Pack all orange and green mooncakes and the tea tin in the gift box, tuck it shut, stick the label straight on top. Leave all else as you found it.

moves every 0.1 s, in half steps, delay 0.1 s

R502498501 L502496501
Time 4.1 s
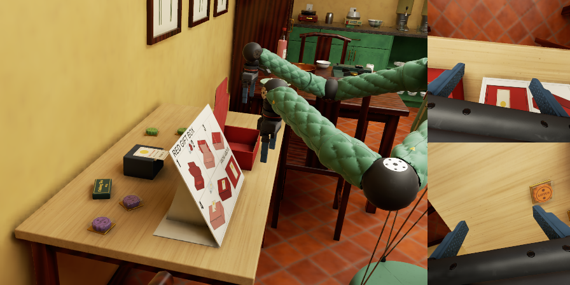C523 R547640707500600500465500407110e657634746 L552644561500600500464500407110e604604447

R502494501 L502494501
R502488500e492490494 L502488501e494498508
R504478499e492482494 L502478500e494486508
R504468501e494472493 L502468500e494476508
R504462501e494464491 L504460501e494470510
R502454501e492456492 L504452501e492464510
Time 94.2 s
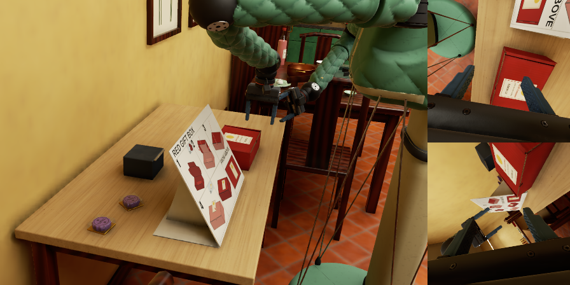C523 R572632644428522434538592490080e681565769 L547626593498600500404498527080e501519489

done
